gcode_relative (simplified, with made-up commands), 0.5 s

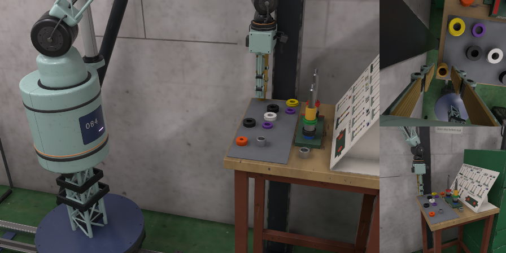R 654 391 908, 0 0 -100, 22 -98 0, 48. Base. Camera 1267 -1086 1653, -47 73 -49, 86 51 -5

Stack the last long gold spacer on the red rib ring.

G91 G1 X0.1 Y0.0 Z-3.7 A0.0 B0.0 C0.0 S25.2
